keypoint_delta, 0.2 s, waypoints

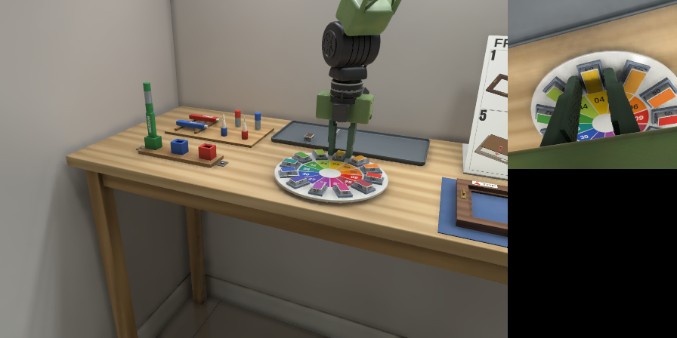R 191 344 826, 0 100 0, 91 0 -41, 28. Base. Camera 361, 0 41 91, 100 0 0

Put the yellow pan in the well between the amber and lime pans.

R499479497484501507515501493 B500500500
